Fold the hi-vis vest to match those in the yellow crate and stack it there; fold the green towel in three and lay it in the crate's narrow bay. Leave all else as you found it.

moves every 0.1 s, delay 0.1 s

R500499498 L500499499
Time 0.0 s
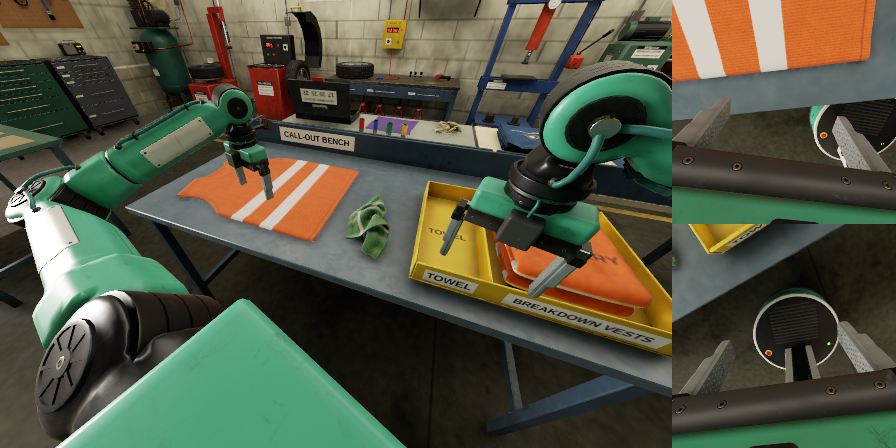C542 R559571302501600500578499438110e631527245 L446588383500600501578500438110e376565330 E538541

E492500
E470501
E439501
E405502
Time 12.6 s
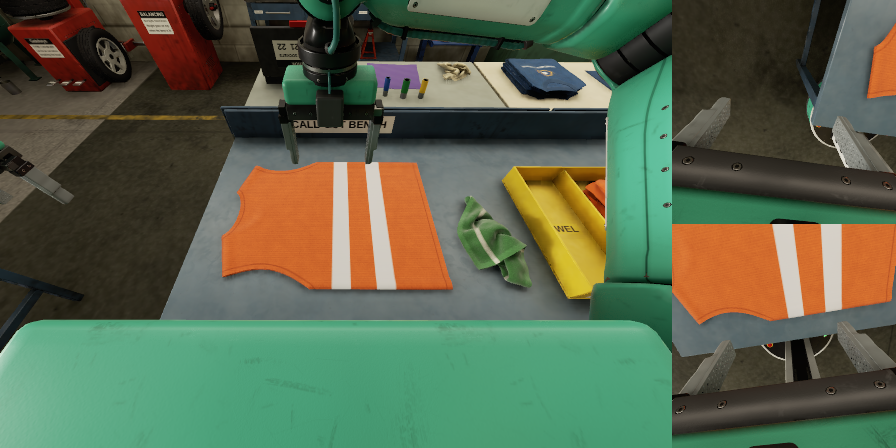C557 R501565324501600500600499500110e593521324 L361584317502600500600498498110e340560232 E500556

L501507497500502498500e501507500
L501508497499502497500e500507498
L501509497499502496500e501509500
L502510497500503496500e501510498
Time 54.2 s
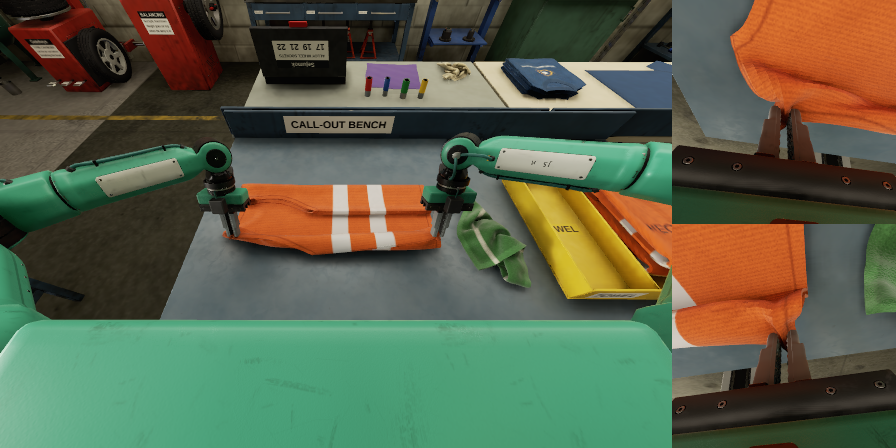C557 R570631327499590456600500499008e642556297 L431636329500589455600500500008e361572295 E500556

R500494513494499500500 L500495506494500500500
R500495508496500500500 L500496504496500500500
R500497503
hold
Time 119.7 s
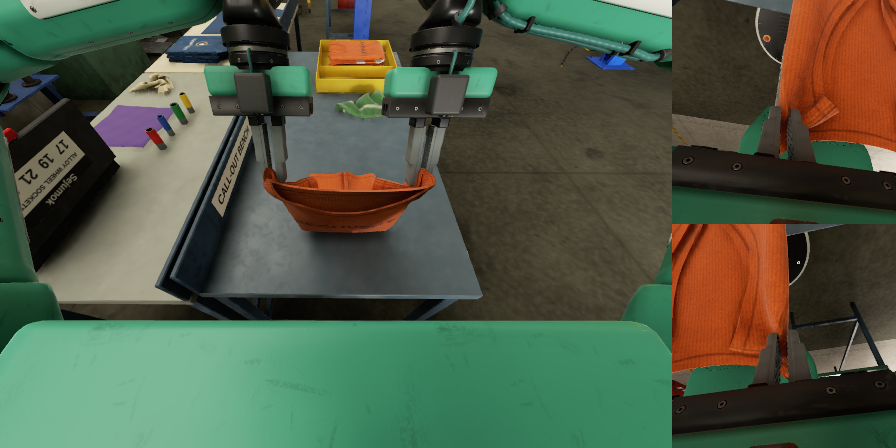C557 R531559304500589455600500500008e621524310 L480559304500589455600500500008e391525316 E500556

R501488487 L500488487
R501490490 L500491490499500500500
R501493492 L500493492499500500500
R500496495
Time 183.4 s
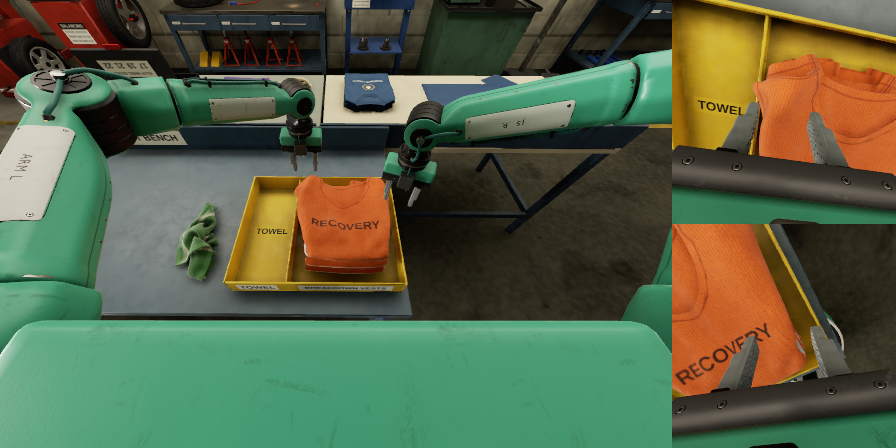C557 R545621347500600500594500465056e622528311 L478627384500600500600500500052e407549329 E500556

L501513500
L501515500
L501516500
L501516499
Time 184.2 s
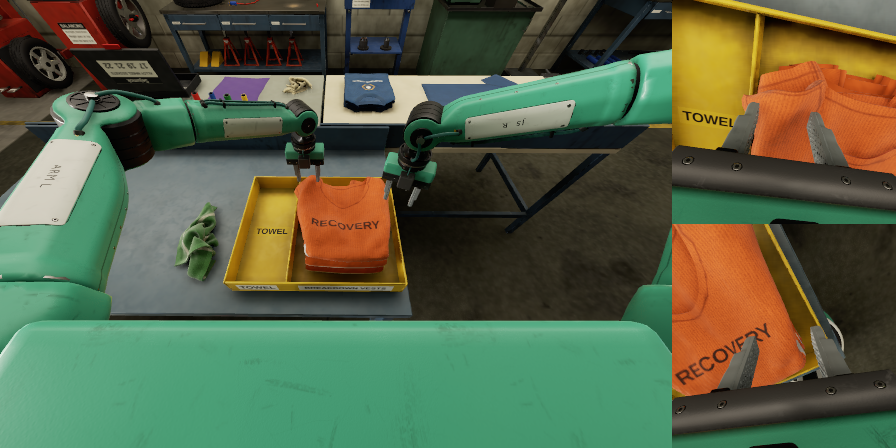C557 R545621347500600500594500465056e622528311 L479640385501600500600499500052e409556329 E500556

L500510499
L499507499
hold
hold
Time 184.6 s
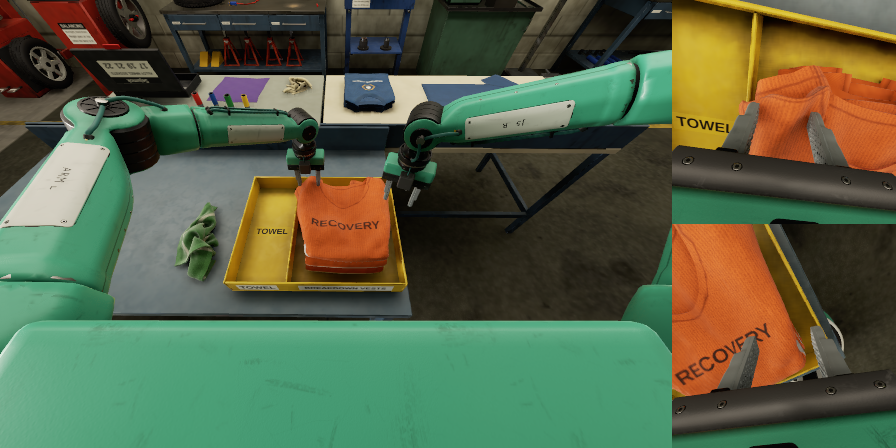C557 R545621347500600500594500465056e622528311 L479645385501600500600499500052e410559330 E500556

hold
hold
L500499499
hold
L500498499
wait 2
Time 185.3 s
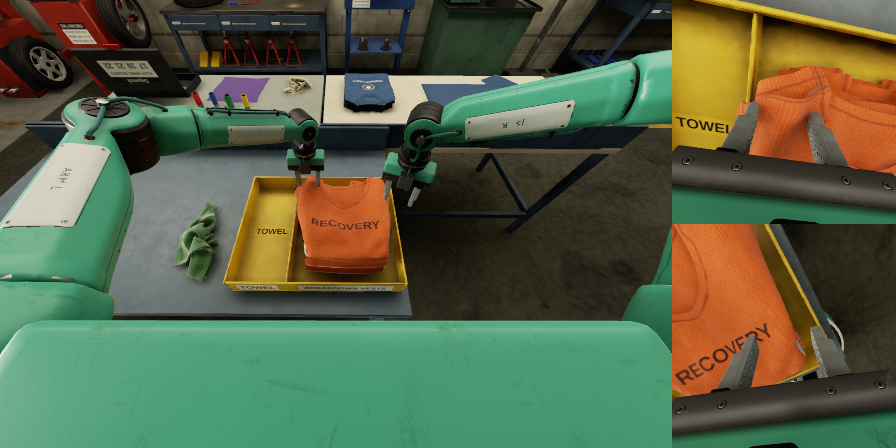C557 R545621347500600500594500465056e622528311 L479645385501600500600499500052e410559330 E500556

hold
L500499499500500500490
L500499499500500500490
hold
hold
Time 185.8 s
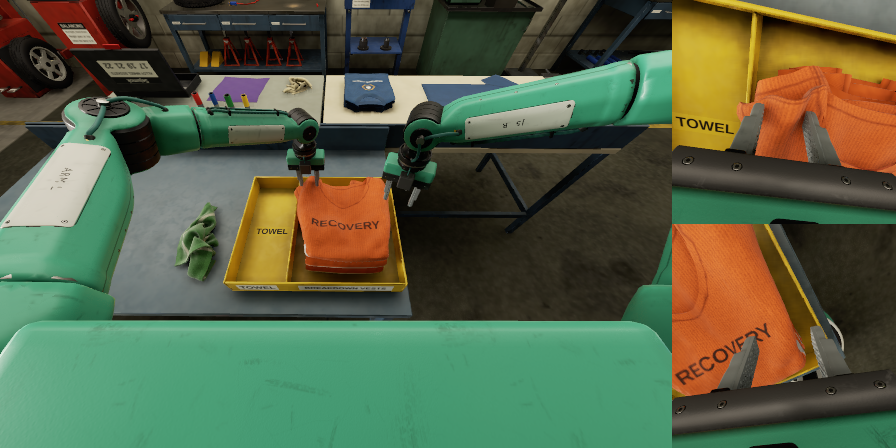C557 R545621347500600500594500465056e622528311 L479645385501600500600499500042e410559330 E500556

L499499498500500500493
hold
hold
hold
L500499499500500500492
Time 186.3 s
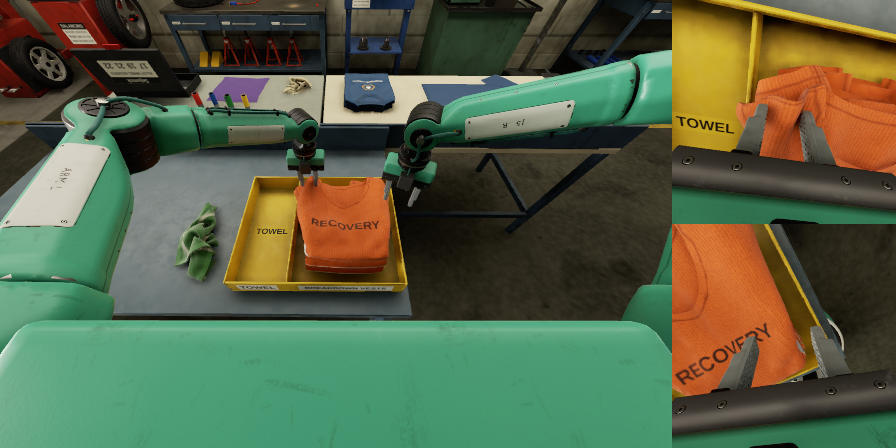C557 R545621347500600500594500465056e622528311 L479645385500600499600500500035e410559330 E500556

hold
hold
hold
L499499499501500500491
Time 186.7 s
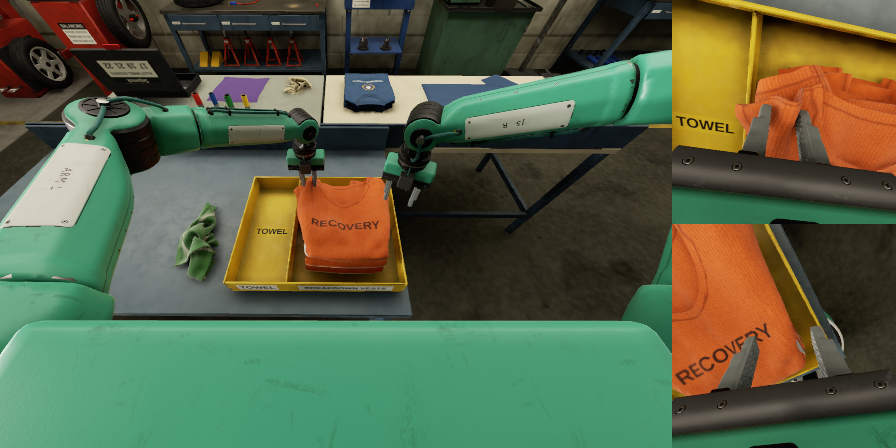C557 R545621347500600500594500465056e622528311 L479645385500600499600500500027e410559330 E500556

hold
hold
hold
L500499499500500500492
hold
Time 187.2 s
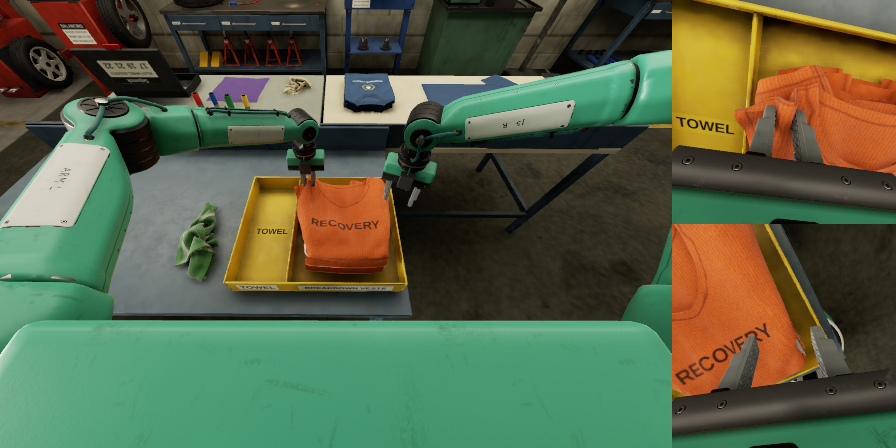C557 R545621347500600500594500465056e622528311 L479645385500600500600500500018e410559330 E500556

L500499499500500500494
L499499499500500500494
L499499499500500500495
L499499499500500500495
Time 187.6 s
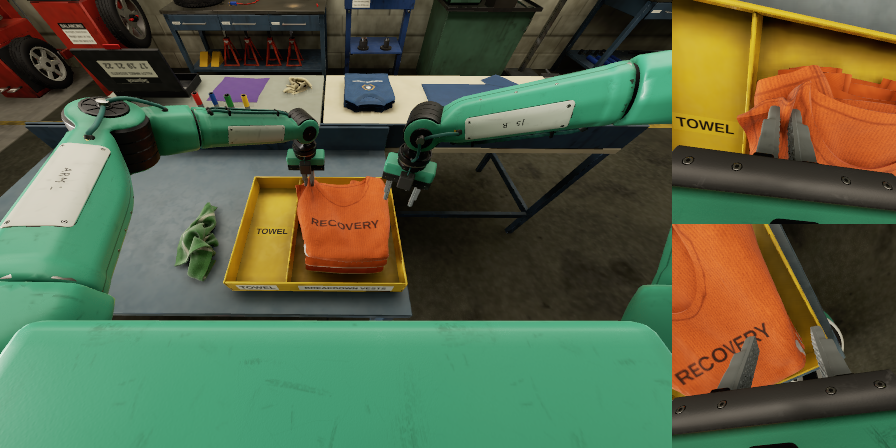C557 R545621347500600500594500465056e622528311 L479645385500600500600500500009e410559330 E500556

hold
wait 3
L501497499500500498500
L501494498500500496500
L502491498500500494500
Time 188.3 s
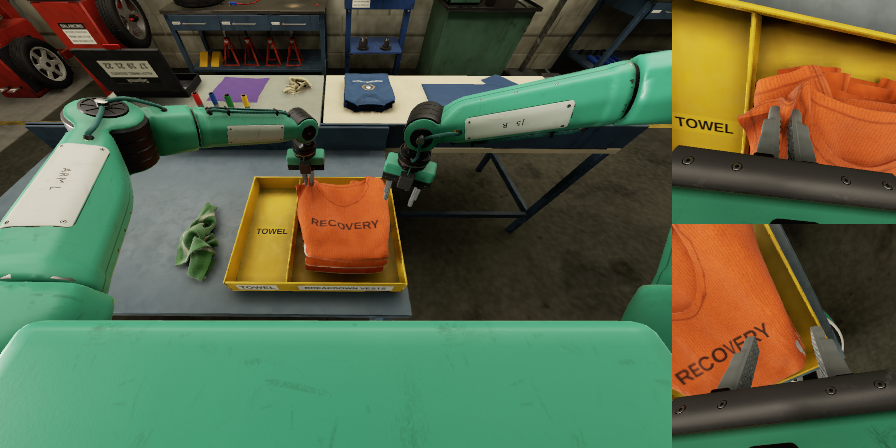C557 R545621347500600500594500465056e622528311 L479644385502600500600498500009e410559330 E500556

L503489498500500491500
L504487498500500489500
L504486498500500489500
L504487498500501488500
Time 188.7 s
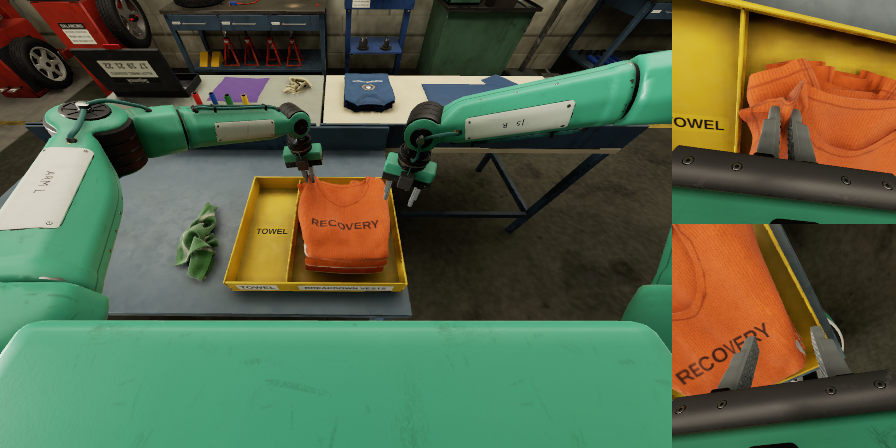C557 R545621347500600500594500465056e622528311 L481639384514599500599486500009e404559328 E500556

L505489498500500488500
L505491499500500488500
L505493498500500488500e491508496
L506495498500500488500
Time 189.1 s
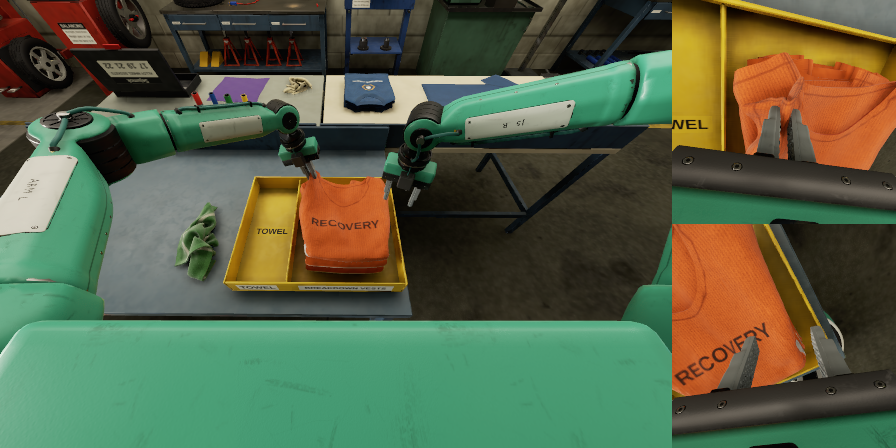C557 R545621347500600500594500465056e622528311 L483635384530595500595470500009e398562325 E500556

L506497498500500488500
L506498498500500488500
L506498499500500488500
L506498498500500488500
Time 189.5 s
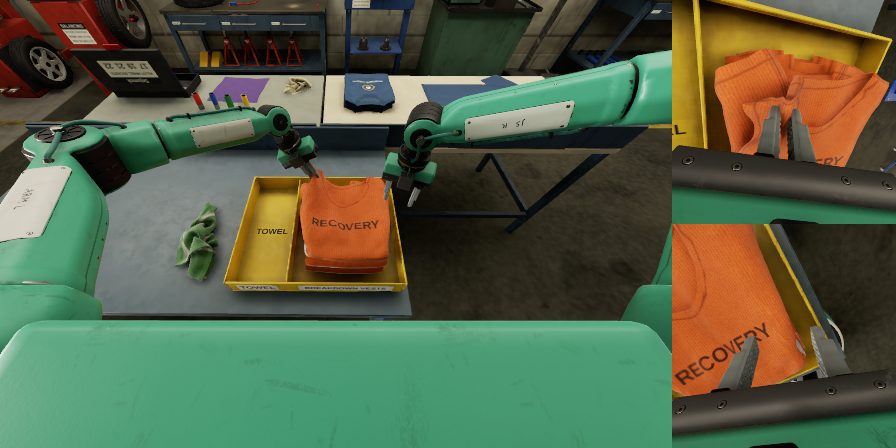C557 R545621347500600500594500465056e622528311 L486634384546589499589454500009e394566323 E500556

L506499498500500488500
L507499498501500488500
L507499499500500488500
L507499498500500488500
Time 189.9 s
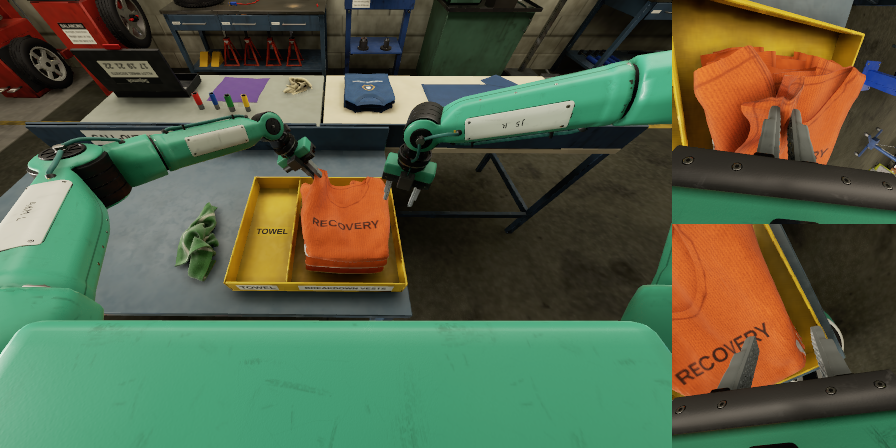C557 R545621347500600500594500465056e622528311 L488634384560580500580440499009e390573320 E500556

L507499498500500488500
L507499498500500489500
L506499498500500490500e501514497
L505499499500500492500
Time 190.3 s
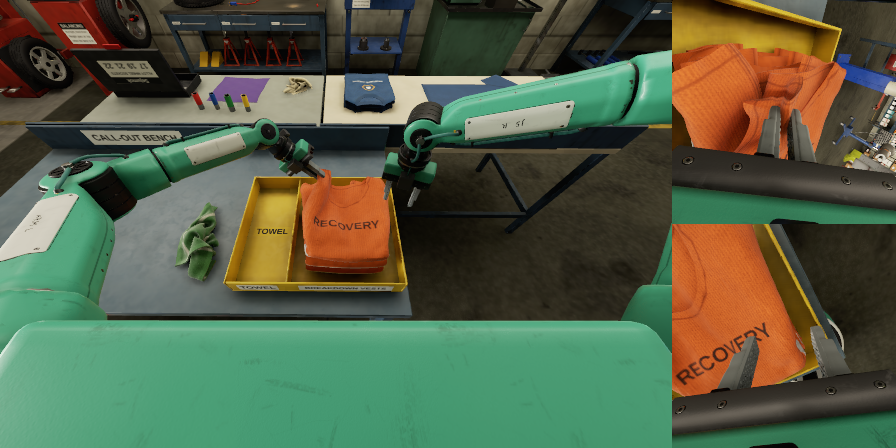C557 R545621347500600500594500465056e622528311 L491634384572570499570428500009e389580317 E500556

L504498499500500494500
hold
hold
L500499499501500499500
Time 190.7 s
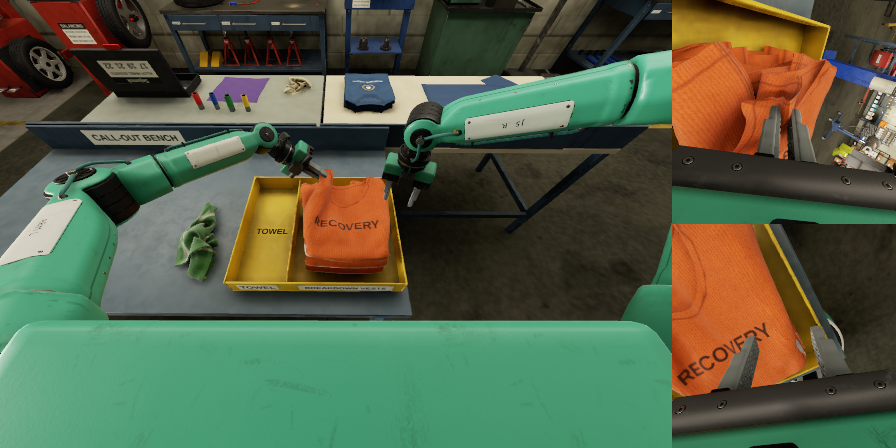C557 R545621347500600500594500465056e622528311 L492634384576565499565424500009e388583316 E500556

hold
hold
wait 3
L500501499500500499500
L501503499500500498500
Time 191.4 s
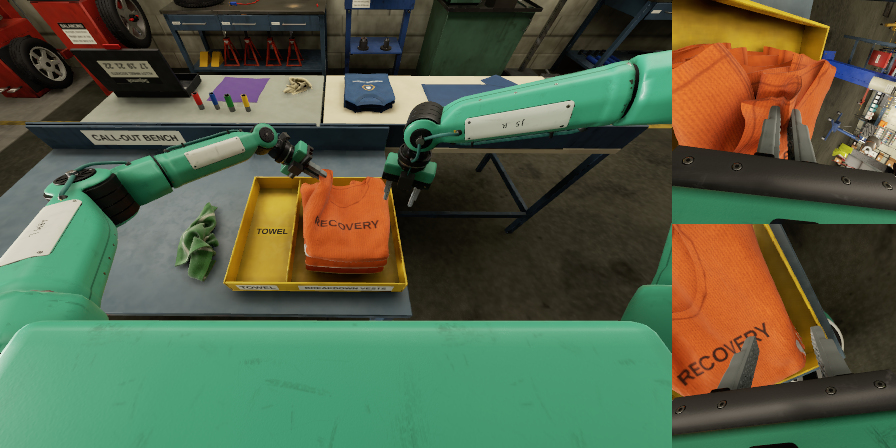C557 R545621347500600500594500465056e622528311 L492634384577564500564423499009e388583316 E500556

L501505499500500497500
L501507499500500497500
L501509498500500496500
L501508499500500496500
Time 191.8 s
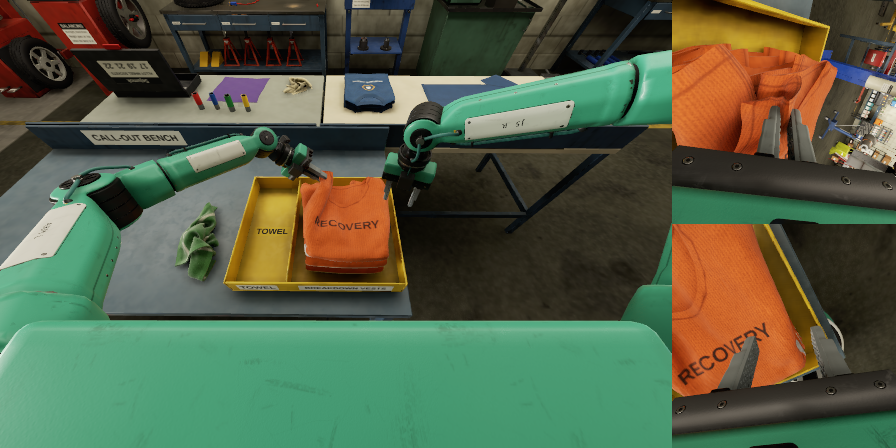C557 R545621347500600500594500465056e622528311 L492637384578562500562422500009e389586315 E500556

L499508499500500497500
L498507499500500498500
L495507499500500498500
L493505499
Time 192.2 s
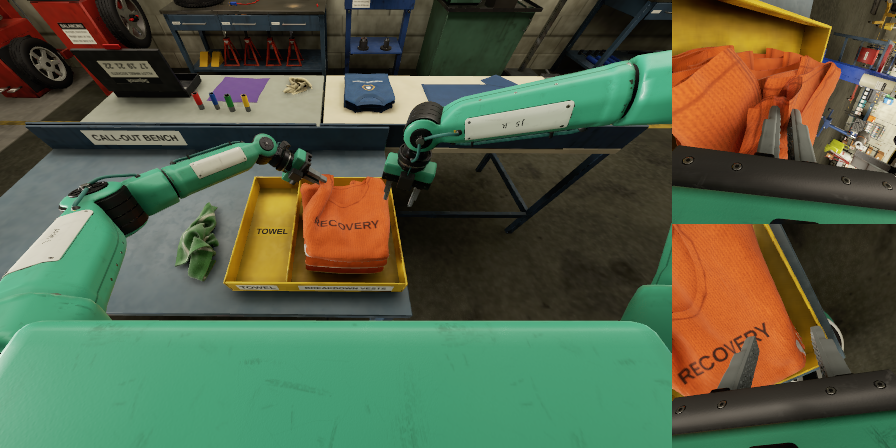C557 R545621347500600500594500465056e622528311 L492640384581559499559419500008e389590314 E500556

L490505499
L489505499
L489506499
L491506499500500499500
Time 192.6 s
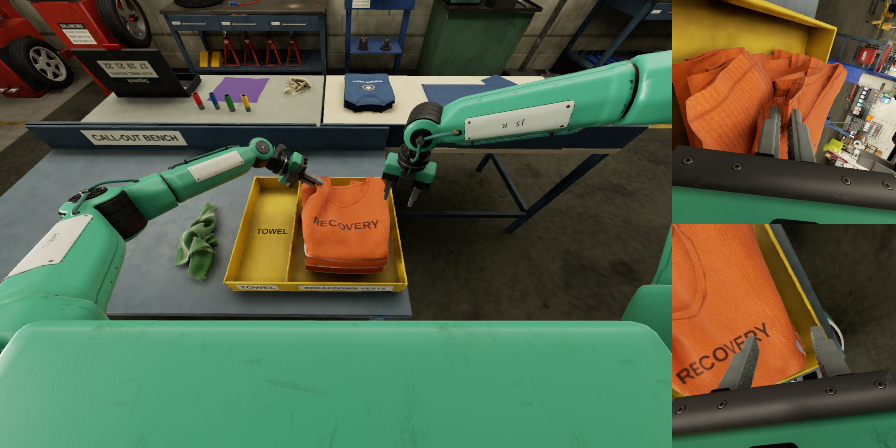C557 R545621347500600500594500465056e622528311 L488643384581558500558419500008e388592312 E500556

L493506499
L495507499
L497508499
L498508499e503503501
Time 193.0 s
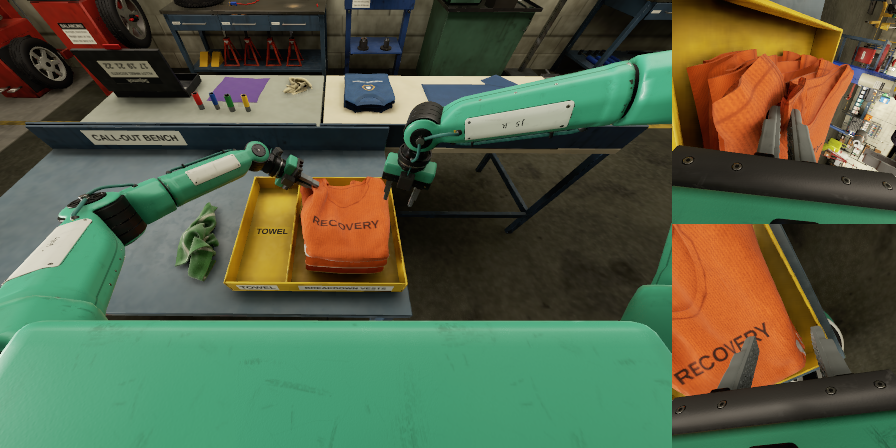C557 R545621347500600500594500465056e622528311 L485646384582558499558418500008e387594311 E500556

L498507499e503501502
L498506499
hold
hold
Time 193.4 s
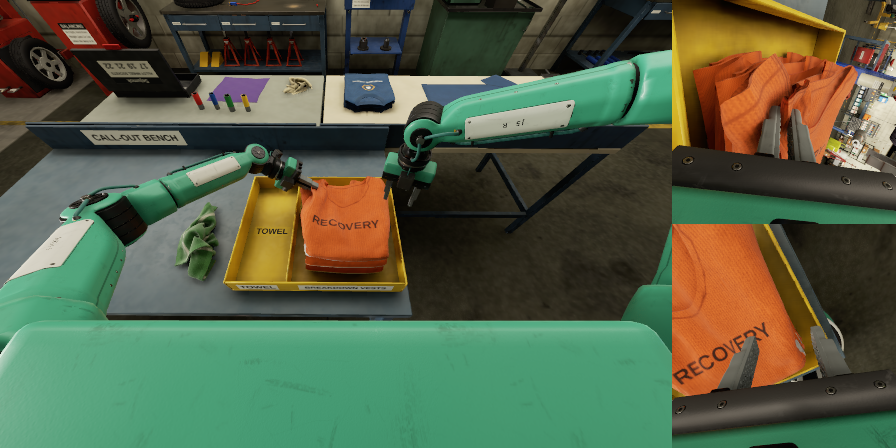C557 R545621348500600500594500465056e622528311 L485648384582557500557418500009e387594311 E500556

hold
L499501498
L499499498500500502500
L499499499
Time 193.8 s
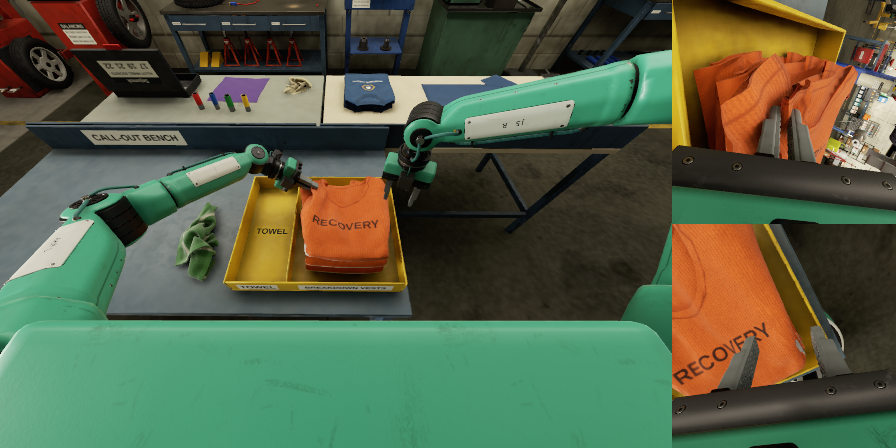C557 R545621348500600500594500465056e622528311 L485648384582557500557418500009e387594311 E500556

hold
hold
L500500498
L501500498
L502501499
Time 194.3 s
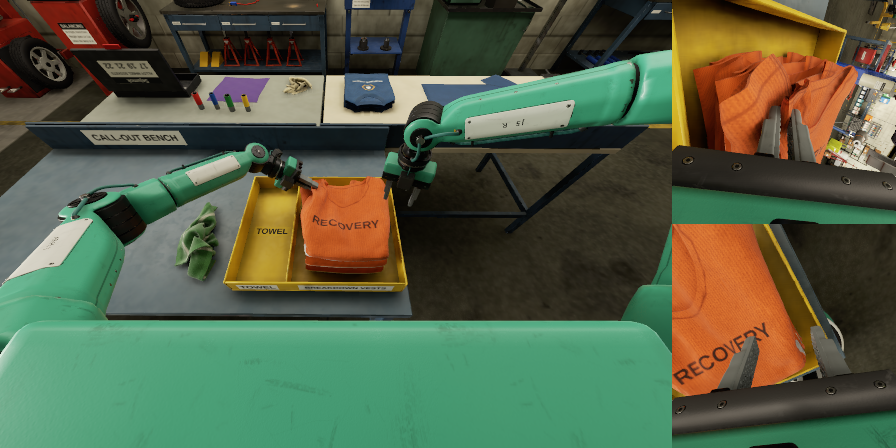C557 R545621348500600500594500465056e622528311 L485647384582558500558418500009e387594311 E500556

L504501499
L506500498
L508500498
L509500498
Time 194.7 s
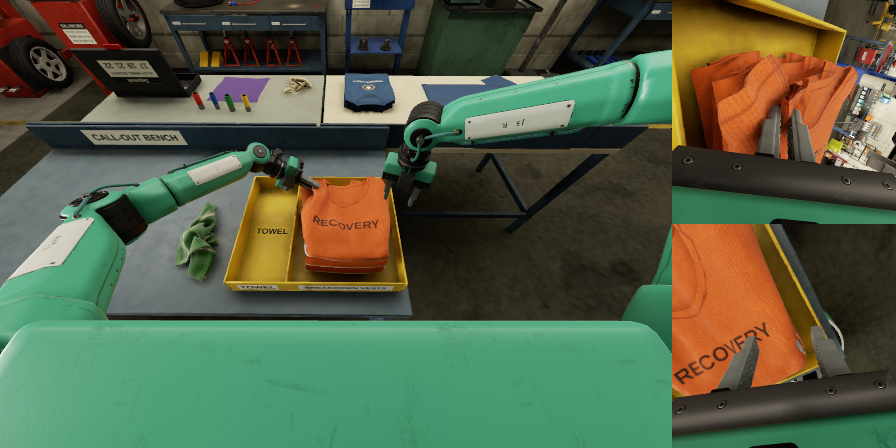C557 R545621348500600500594500465056e622528311 L486647384581558500558419500008e388594311 E500556

L510500499
L509500499
L509500498501500500500
L509500498
